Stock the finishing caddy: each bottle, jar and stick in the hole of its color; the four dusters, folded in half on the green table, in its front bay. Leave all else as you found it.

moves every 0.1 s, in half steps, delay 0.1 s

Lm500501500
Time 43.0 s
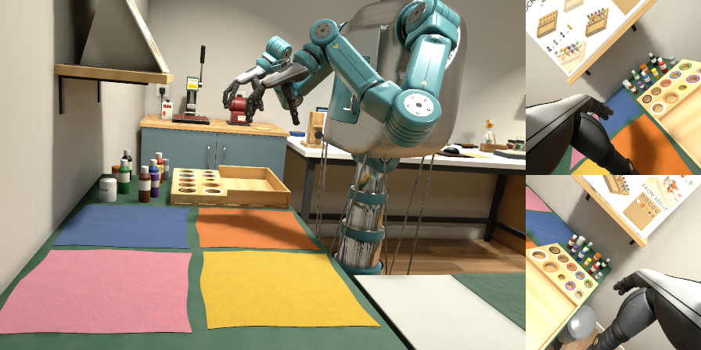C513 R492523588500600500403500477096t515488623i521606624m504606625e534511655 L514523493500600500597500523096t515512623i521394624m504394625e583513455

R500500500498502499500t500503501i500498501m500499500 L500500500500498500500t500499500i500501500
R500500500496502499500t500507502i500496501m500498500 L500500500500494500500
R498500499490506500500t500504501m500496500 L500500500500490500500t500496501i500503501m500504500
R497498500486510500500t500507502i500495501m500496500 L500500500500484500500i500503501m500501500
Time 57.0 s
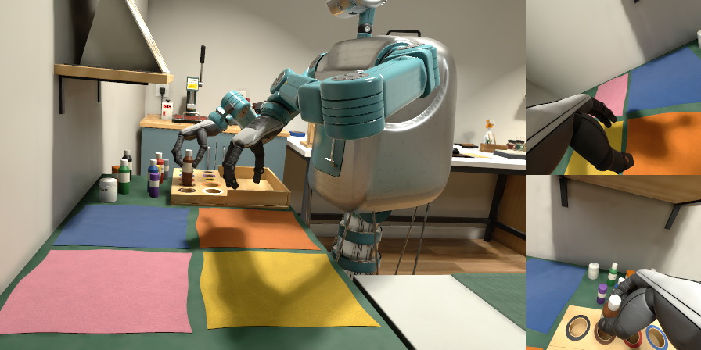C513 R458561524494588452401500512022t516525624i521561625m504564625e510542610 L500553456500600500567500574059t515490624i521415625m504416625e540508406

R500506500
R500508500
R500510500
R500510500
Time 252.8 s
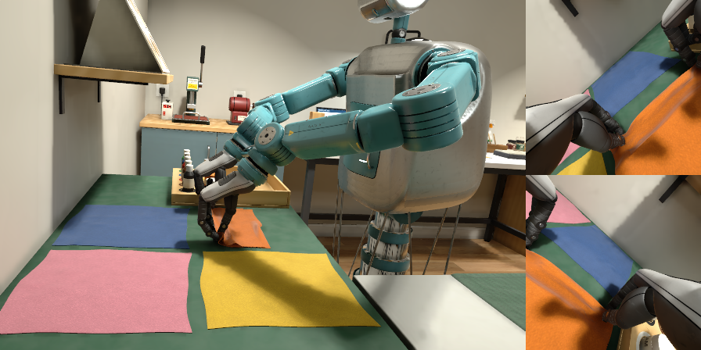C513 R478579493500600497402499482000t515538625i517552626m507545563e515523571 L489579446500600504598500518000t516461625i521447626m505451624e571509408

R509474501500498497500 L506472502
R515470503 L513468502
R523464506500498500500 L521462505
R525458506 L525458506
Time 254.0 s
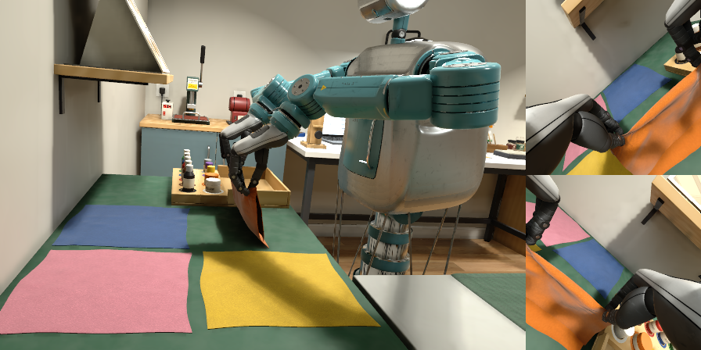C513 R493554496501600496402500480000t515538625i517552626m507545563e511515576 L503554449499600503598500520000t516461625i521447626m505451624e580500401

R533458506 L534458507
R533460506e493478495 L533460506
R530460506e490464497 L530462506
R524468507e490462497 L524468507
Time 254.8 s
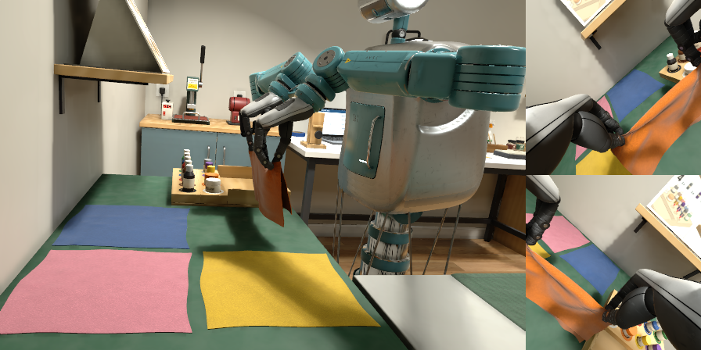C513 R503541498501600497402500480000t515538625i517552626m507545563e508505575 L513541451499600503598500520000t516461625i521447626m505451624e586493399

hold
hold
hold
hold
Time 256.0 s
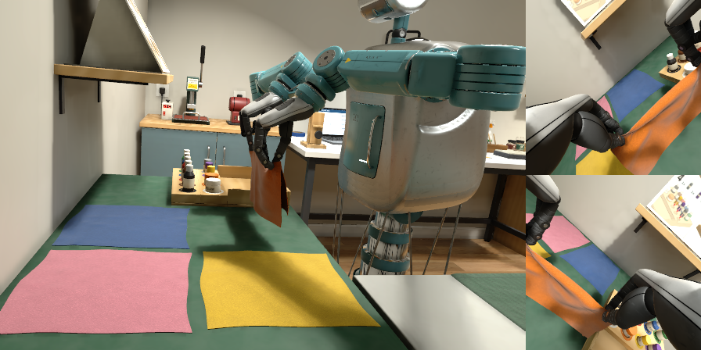C513 R503541498501600497402500480000t515538625i517552626m507545563e508505575 L513541452499600503598500520000t516461625i521447626m505451624e586493399

hold
hold
hold
hold
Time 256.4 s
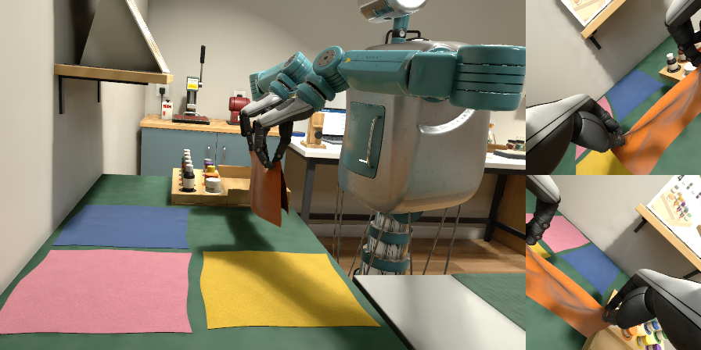C513 R503541498501600497402500480000t515538625i517552626m507545563e508505575 L513541452499600503598500520000t516461625i521447626m505451624e586493399

hold
hold
hold
hold
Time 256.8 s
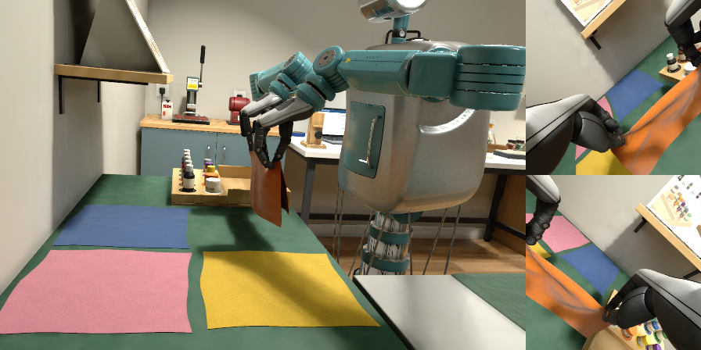C513 R503541498501600497402500480000t515538625i517552626m507545563e508505575 L513541452499600503598500520000t516461625i521447626m505451624e586493399

hold
R503496507 L504496508
R506490516501500498500e494482513 L507490517501500496500
R511482530502500494500e490466525 L511482530502500494500
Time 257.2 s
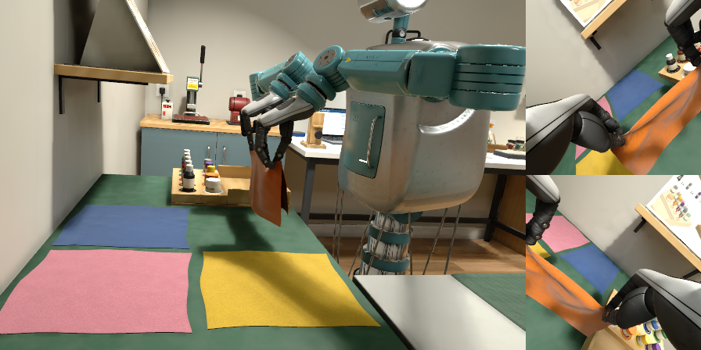C513 R504541499501600497402501480000t515538625i517552626m507545563e508505575 L514541453500600504598499520000t516461625i521447626m505451624e586493399

R514478542503500490500e489458536 L514478539501500491500
R513480554503500490500e489454551 L515480552501500491500
R509486563501500491500e491452565 L509484563501502491500
R504492574501500491500e496468578 L503492576501502491500
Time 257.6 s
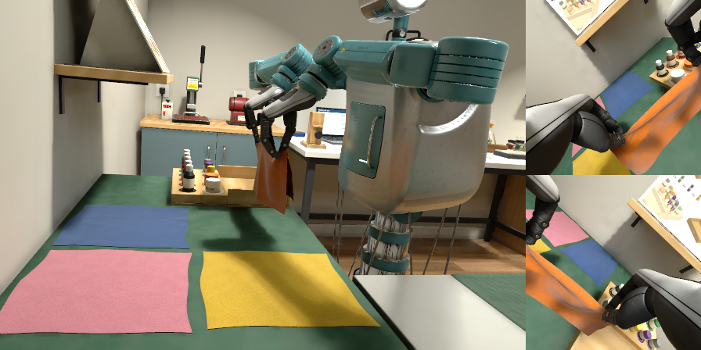C513 R507536509507600498402507480000t515538625i517552626m507545563e506497583 L517537462506600505598493520000t516461625i521447626m505451624e579491401

R500496583501500491500 L500498583501500491500
R497500586503500492500 L499500585501500491500
R497502586503500492500 L497500584503500492500
R499500585503498492500 L497500584502500494500e428494564
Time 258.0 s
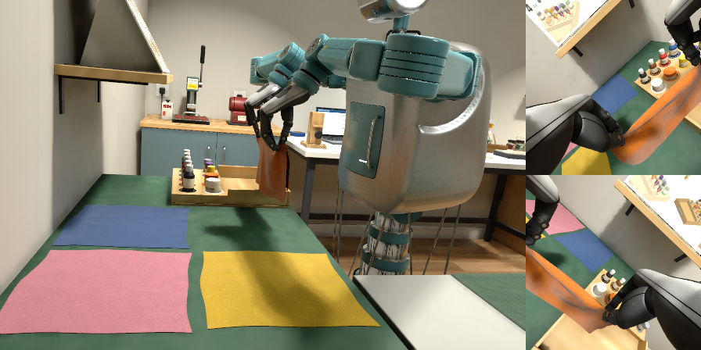C513 R507536527513599499403512480000t515538625i517552626m507545563e506493601 L517536479512599506597487519000t516461625i521447626m505451624e562491411

R499500585503498492500 L497502586500500493500e430494571
R496500585501500491500 L497502586500500493500e437496571
R497500584501500491500 L499500585502500494500
R499502585503500492500 L500500583503502492500
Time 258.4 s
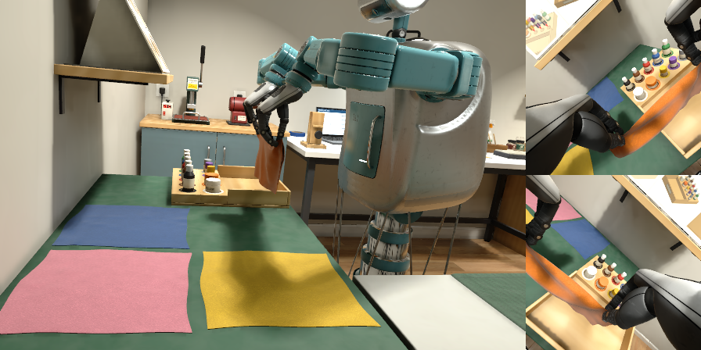C513 R507536545519598500404518480000t515538625i517552626m507545563e512493620 L517536498517598507596482519000t516461625i521447626m505451624e547490425

R498502582503500492500 L498500582503502492500
R498502575502500494500 L498502575502500494500
R498502565502500494500 L499504563501500496500
R503510551502500494500 L502512548502500497500
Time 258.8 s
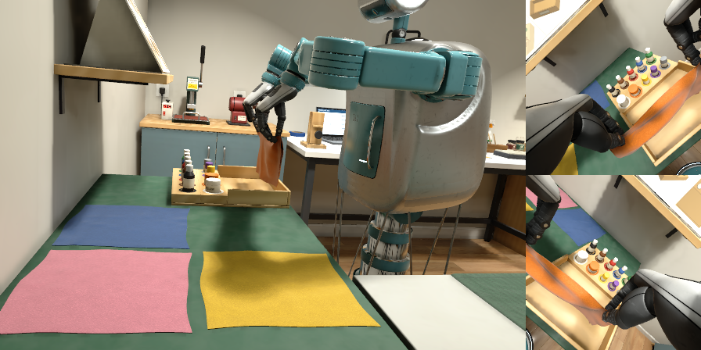C513 R507536562523597501405523480000t515538625i517552626m507545563e523493638 L517536515522597508595477519000t516461625i521447626m505451624e538490441

R505520538 L505520538502500497500
R506526529502500497500 L508526530501500496500
R507528525501500496500 L510528524501500496500
R507522517501500496500 L508522516
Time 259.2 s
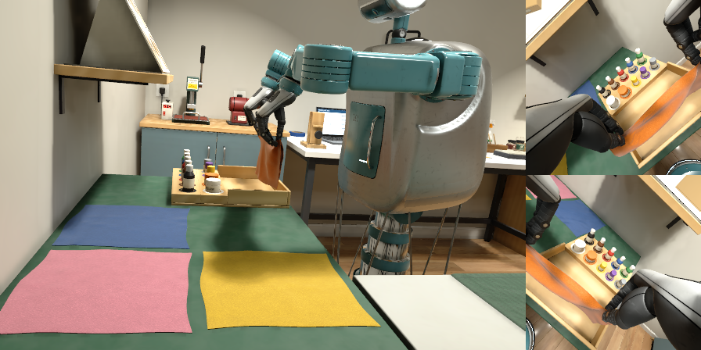C513 R508540570526596502406526480000t515538625i517552626m507545563e531494646 L518541523525596508595474519000t516461625i521447626m505451624e535493450

R506514512 L505514511501500498500e498502506
R504508505
L500502500
hold
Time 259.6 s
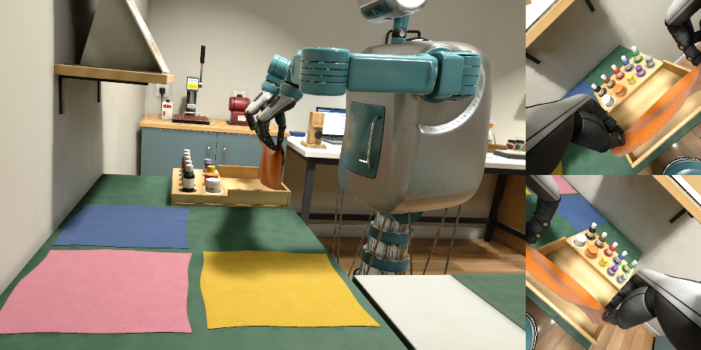C513 R509543572528596502406528480000t515538625i517552626m507545563e534494648 L519543525526596509594473519000t516461625i521447626m505451624e535494452

hold
hold
hold
hold
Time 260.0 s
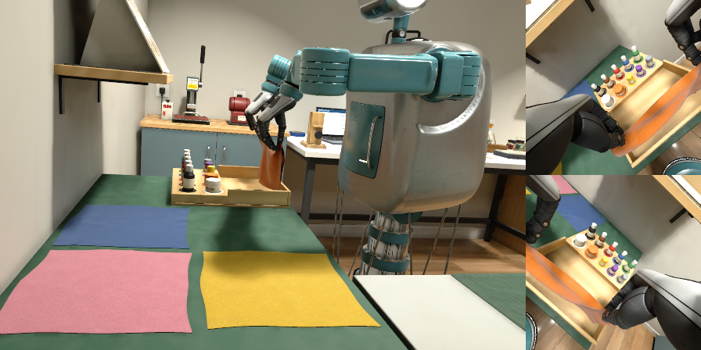C513 R509543572528596502406528480000t515538625i517552626m507545563e534494648 L519543524526596509594473518000t516461625i521447626m505451624e535494451

hold
hold
hold
hold
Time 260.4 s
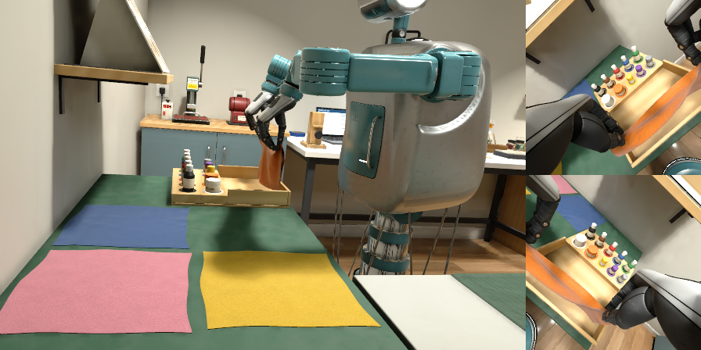C513 R509543572528596502406528480000t515538625i517552626m507545563e534494648 L519543524526596509594472518000t516461625i521447626m505451624e535494451

hold
hold
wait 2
R503506502 L506506502
R510514503 L510514503501500498500
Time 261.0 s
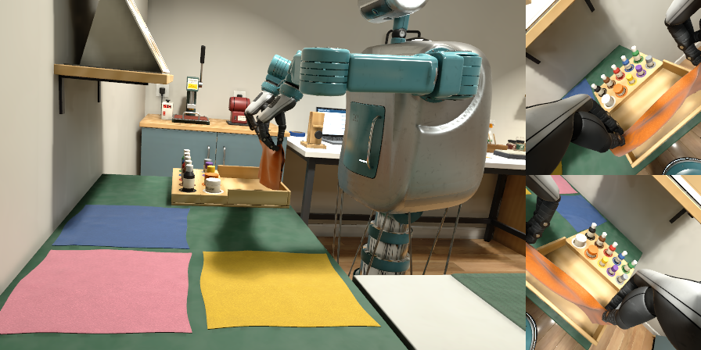C513 R509543572528596502406528480000t515538625i517552626m507545563e534494648 L519543524526596509594473518000t516461625i521447626m505451624e535494451

R517520504500500497500 L515520503
R515524503 L515524503
R506526502499500502500 L506526502499500502500
R496528499500500507500 L494528501498500506500
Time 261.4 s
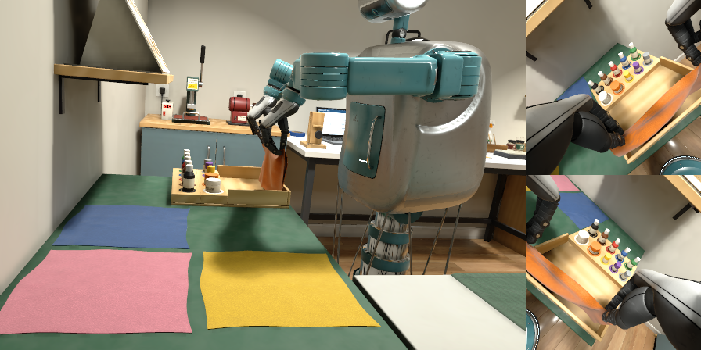C513 R512547573529596502406529480000t515538625i517552626m507545563e536496649 L522547525527596509594472518000t516461625i521447626m505451624e535497452

R484528498497500510500 L482528497497500510500
R478528497496500512500 L477530494496500512500
R475528494498500513500 L476528493498500513500
R475528494498500513500 L476528495498500513500
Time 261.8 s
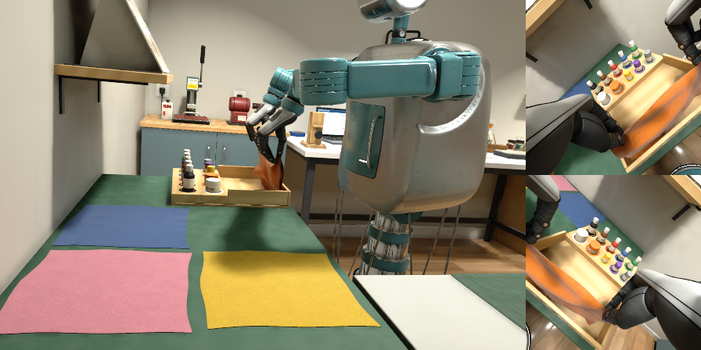C513 R509553572522597501405522480000t515538625i517552626m507545563e537498649 L519553525521598507596478519000t516461625i521447626m505451624e535499452

R476528495498502513500 L475528494498498513500
R476528495498502513500 L476528495498498513500
R477528494498500513500 L476526495498500513500
R476526495496500512500 L476526495496500512500
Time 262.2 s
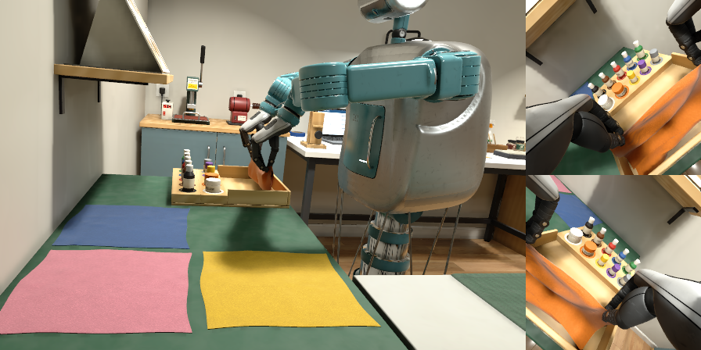C513 R503559571513599499403513480000t515538625i517552626m507545563e536501648 L513560523511599506597488520000t516461625i521447626m505451624e535502452

R476522495496500512500 L479524495497500510500e499504504
R479520495497500510500 L479522495497500510500
R479520495497500510500 L477518494497500510500
R481520496497500510500 L479520495497500510500
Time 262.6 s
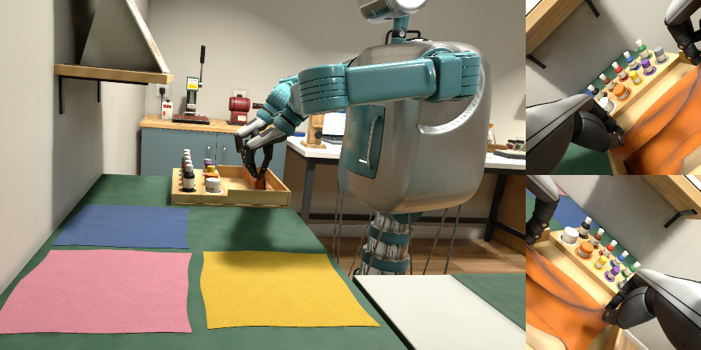C513 R498564570505600498402504480000t515538625i517552626m507545563e536504647 L508565522503600504598496520000t516461625i521447626m505451624e535504453

R481520496497500510500 L481520496499500509500
R479520495499500509500 L481520496499500509500
R479520495499502509500 L479520495499500512500
R478520497497502510500 L479520495499500512500
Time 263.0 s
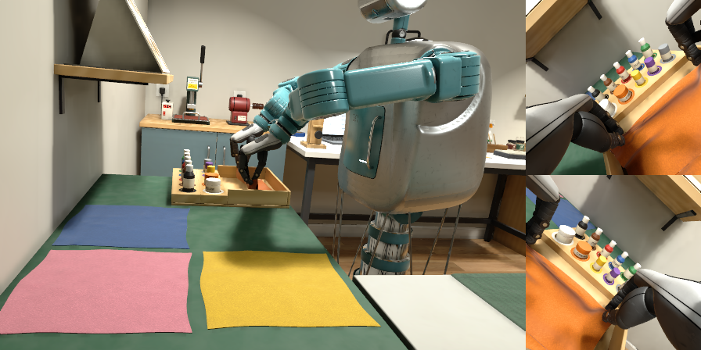C513 R493569569498600496402497480000t515538625i517551626m507545563e535507646 L503569521496600502598503520000t516461625i521447626m505451624e536506454

R481520496497500510500 L479520495499498509500
R480520498497500510500 L481520496499498509500
R481522496497500510500e494508491 L481520496497500510500
R479520495499500509500e494510491 L481520496497500510500
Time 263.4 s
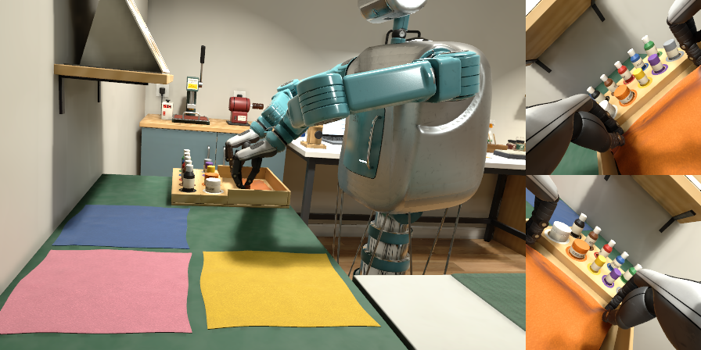C513 R488573568490599494403489480000t515538625i517551626m507545563e535510645 L498573520489599501597511521000t516461625i521447626m505451625e536509454

R482514494499500509500e496510492 L483516496497500508500
R487512498 L487512498499500504500
L494506498500500503500
R498502499499500502500 L498502499
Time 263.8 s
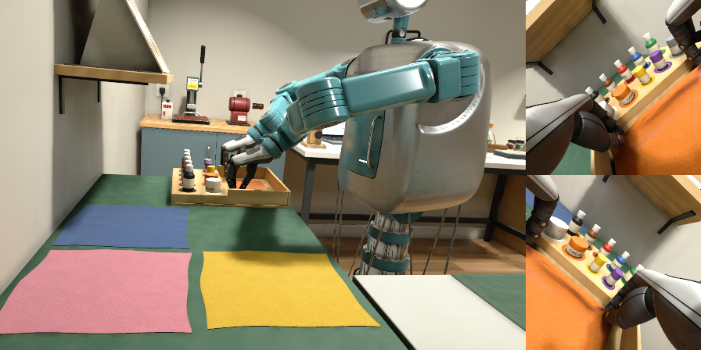C513 R484577567485599494403484481000t515538625i517551626m507545563e534512643 L495577519483599500597516520000t516461625i521447626m505451625e537510456

hold
hold
hold
R506502502501500498500 L504502501501500498500
R512504504501500496500 L510504503501500496500
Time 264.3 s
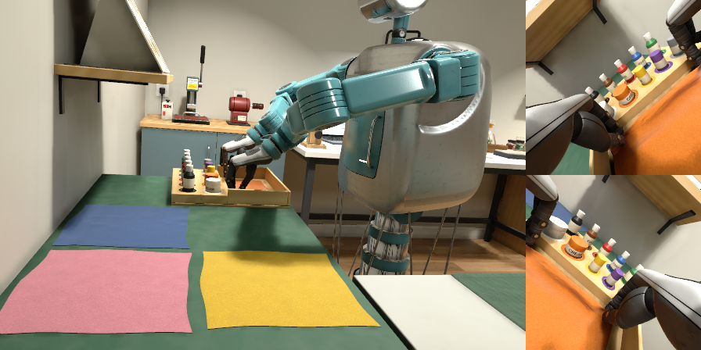C513 R484577567484598493403483481000t515538625i517551626m507545563e534512643 L494577519483598500596517520000t516461625i521447626m505451625e537511455

R515504503502500494500 L515504503500500493500e497496500
R515504503501500491500 L515504503500500493500e497496500
R514504505 L515504503502500494500e501498498
R512504504502500494500 L513504502502500494500
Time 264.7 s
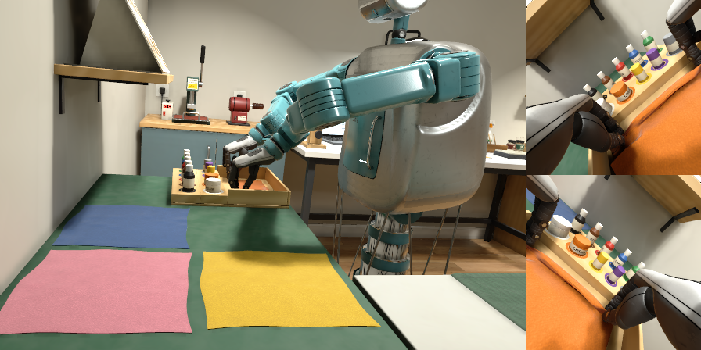C513 R487577567488599494403487481000t515538625i517551626m507545563e534512644 L497578520487599500597513520000t516461625i521447626m505451624e536510455

hold
hold
hold
R500500500
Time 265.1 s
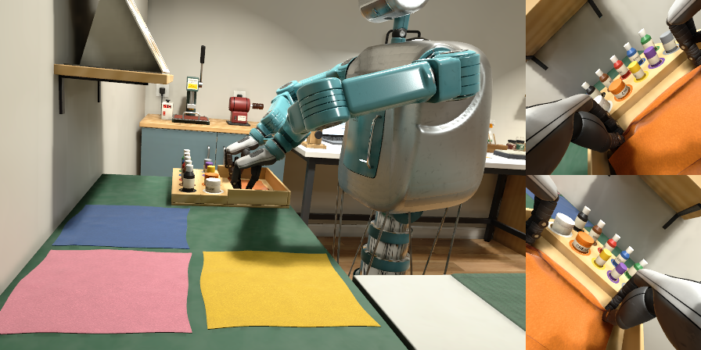C513 R489578568491599495402490480000t515538625i517551626m507545563e535512644 L499578520489599501597510520000t516461625i521447626m505451624e537510455

hold
R496500499499500502500 L496500499499500502500
R490500497499500504500 L490500497499500504500
R485500497500500507500 L485500497498500506500
R484498498499500509500 L483500496499500509500
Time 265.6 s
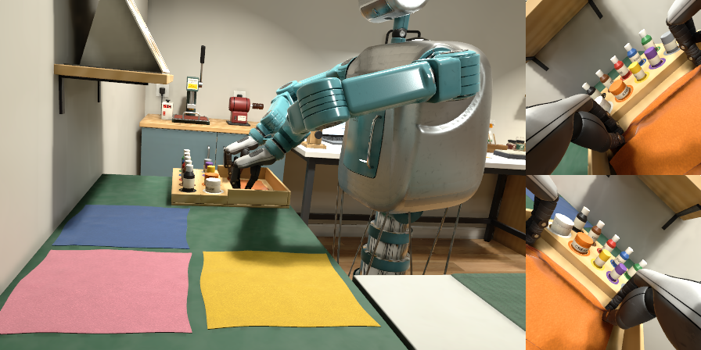C513 R488578567489599494403488480000t515538625i517551626m507545563e534512644 L498578520488599501597512520000t516461625i521447626m505451625e537510455

R487498498498500506500 L487498498
R490500497498500506500 L490500497499500504500
R494500498
L497500500499500502500
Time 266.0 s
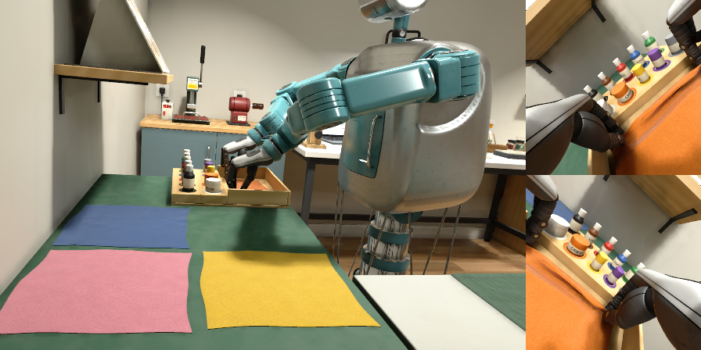C513 R485578567484599493403483481000t515538625i517551626m507545563e534513643 L495578519483599500597516520000t516461625i521447626m505451625e537511455

hold
hold
R500498500 L501498498t501477491
R502496501t502517494i503484494m500499503 L503496500t501482493i499512495m500503498
